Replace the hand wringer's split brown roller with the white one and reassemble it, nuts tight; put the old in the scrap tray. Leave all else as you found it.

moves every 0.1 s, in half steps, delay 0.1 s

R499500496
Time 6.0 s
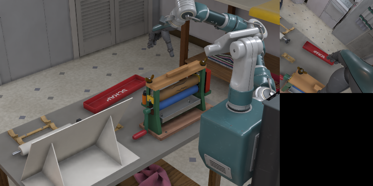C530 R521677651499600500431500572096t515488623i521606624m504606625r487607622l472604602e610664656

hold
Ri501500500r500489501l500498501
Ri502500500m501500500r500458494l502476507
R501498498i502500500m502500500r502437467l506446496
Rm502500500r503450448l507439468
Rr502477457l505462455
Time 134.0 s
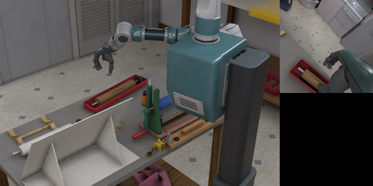C530 R453722688502600502416501554048t515516624i524578625m506578626r490540566l479539560e552673667

B503518576
B503517572
B503516565
B503513554
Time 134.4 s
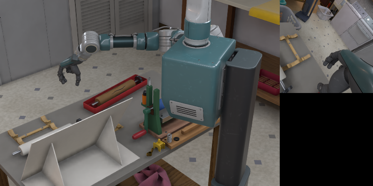C530 R424721661502600502407501537048t515516624i524578625m506578626r490540566l479539560e529673661

B502509539
B501505523
hold
hold
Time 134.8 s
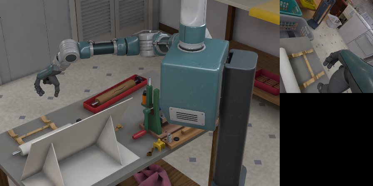C530 R408722641501600503403501526047t515516624i524578625m506578626r490540566l479539560e512673653

hold
hold
hold
hold
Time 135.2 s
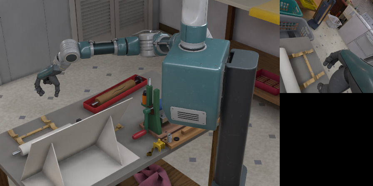C530 R408722642501600503403500526047t515516624i524578625m506578626r490540566l479539560e512673653

hold
hold
R502508491500506500500t500498500i500502500m500502500
R500522484500512500500t500493500i500507500m500507500
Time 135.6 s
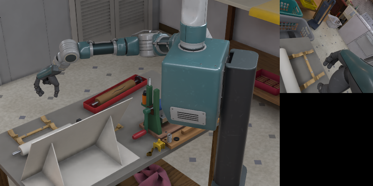C530 R408721641501600503403500526048t515516624i524578625m506578626r490540566l479539560e512673653

R498544468500524500500t500487500i500512500m500512500
R497562455500536500500t500486500i500513500m500513500
R498582443498548500500
R497590439499552502500
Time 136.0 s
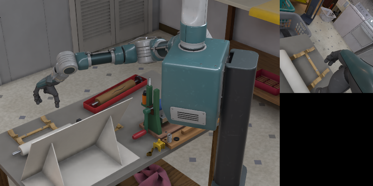C530 R408731635501600502410500544074t515502624i524591626m506591626r490540566l479539560e509678649

R497588441499550502500
R497576449500544500500e463542437
R499554463500534500500e471526452
R500534477500522500500
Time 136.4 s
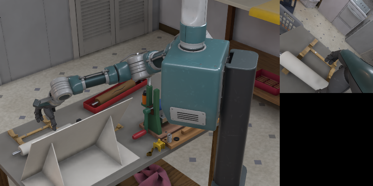C530 R407748624501600501430500571079t515499624i524593626m506593626r490540566l479539560e503689637

R501516489
hold
hold
hold
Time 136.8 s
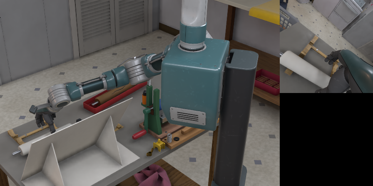C530 R407752622501600501435500576079t515499624i524593626m506593626r490540566l479539560e500691633

hold
R504508499t500504500i500498500m500498500
R504520501t500506500i500495500m500495500
R505534503t500506500
R502538501t500506500i500495500m500495500
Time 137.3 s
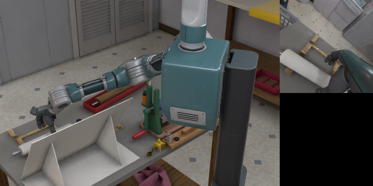C530 R407754623501600501434500575071t515504624i524590625m506590626r490540566l479539560e501692632

R502538500t500506500i500495500m500495500
R501534498t500505500i500495500m500495500
R501526498t500505500i500495500m500495500
R501518498t500505500i500495500m500495500
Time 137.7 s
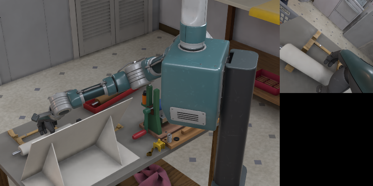C530 R407762623501600501434500575059t515510624i524584625m506584626r490540566l479539560e501694630

Rt500504500i500495500m500495499
R501502498t500504500i500495500m500494499
Rt500504500i500495500m500495500
Rt500504500i500495500m500495500
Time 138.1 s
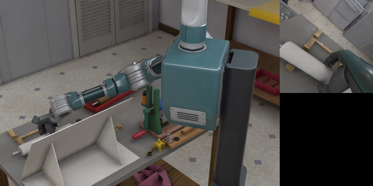C530 R407764623501600501434500575047t515515624i524578626m506577625r490540566l479539560e501695629

Rt500504500i500495500m500495500
Rt500504500i500494500m500495500
Rt500504500i499500500m500501500
Rt500510499i499495499m500495499r500500499
Rt502530491i498484496m499485495r500500497l500500498
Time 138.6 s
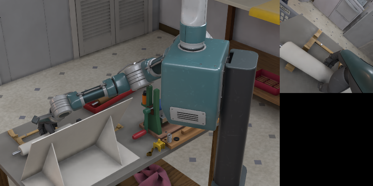C530 R407764623501600501434500575041t515519624i524574626m506575626r490540566l479539560e501695629

Rt505546480i497473492m499475490
Rt506550475i497471490m499473488r500500497l501500497
Rt506551474i497469489m499471487r500500497
Rr500500497l501501497
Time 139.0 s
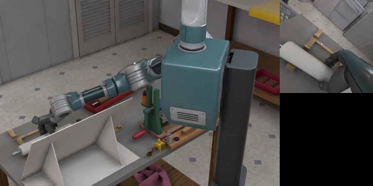C530 R407764623501600501434500575036t515522624i523573625m507573625r490540563l479539557e501695629

Rr500500497
Rr500500497l500500498
Rr500501497l500500498
hold
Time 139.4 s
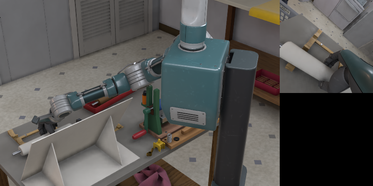C530 R407764623501600501434500576036t515522624i524573625m507573625r490540560l479540554e501695629

R501492498
R501480498t507551474r499501498l500501499
R501456498
R501426498500498502500e501474529
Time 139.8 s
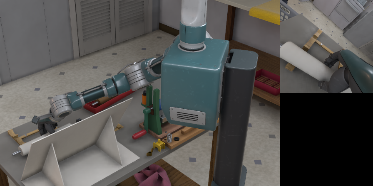C530 R407763623501600501434500575036t515522624i524573625m508573625r490541557l479540552e501695630

R506396499500490502500i496470490r500502499l500501499e505464542
R515382500500482500500e515458552
R521376503500474500500e520456555
R523378502500472500500e522452554
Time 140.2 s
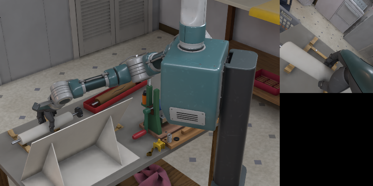C530 R408746623501600501430500571036t515521624i524573626m508573625r490542556l478541551e503690637

R523378502500472500500e521452548
R523376500500472500500e518448545
R525376500500472500500e517448541
R525378500500472500500e516448537
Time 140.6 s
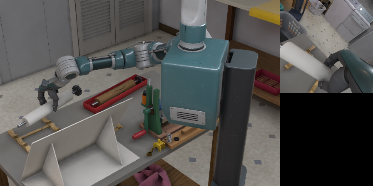C530 R413723624500600501418500557036t515521624i524573626m508573625r490543556l478542551e508680647

R525384500500474500500e514452531
R521392501500476500500e511454526
R518414499500480500500e509464518
R512440499500486500500e505474511
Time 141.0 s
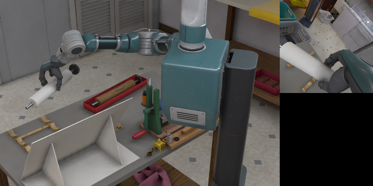C530 R417701624500600501409500541036t515521624i523573626m507573625r490543556l478542551e511671654

R508466498
R503482497500498500500
hold
R501494498
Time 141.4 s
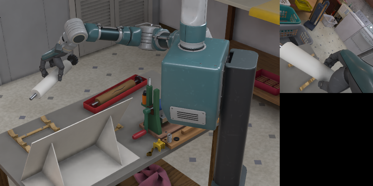C530 R419693625500600500406500535036t516521624i523573626m507573625r490543556l478542551e512667655

hold
hold
hold
B497499497
B489496487
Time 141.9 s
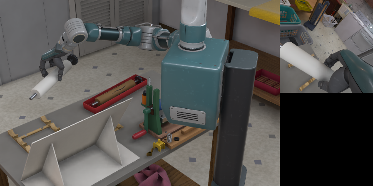C530 R419693625500600500406500535036t516521624i523573626m508573625r490543556l478542551e512667655

B477492472
B463488456
B451484442
B443482433
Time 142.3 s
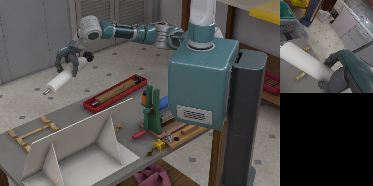C530 R437693636501600500410500543036t516521624i523573626m508573625r490543556l478542551e528667658

B437481426
B435481423
B434481423
B438482426
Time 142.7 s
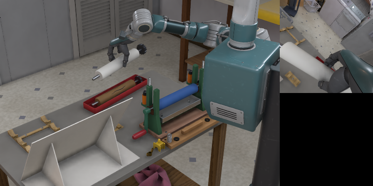C530 R487693657500600500420500561036t516521624i523573626m507573625r490543556l478542551e578667659

B443483432
B451485441
B461488454
B473491468
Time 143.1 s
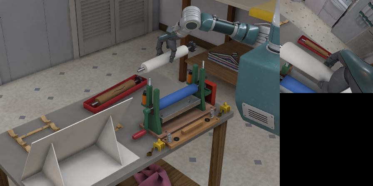C530 R533693665500600500433500574036t516521625i523573626m507573625r490543556l478542551e625667650

B486495483
hold
hold
hold
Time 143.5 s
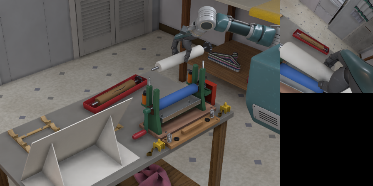C530 R544693666500600500436500577036t516521625i523573626m507573625r490543556l478542551e639667645

hold
hold
hold
hold
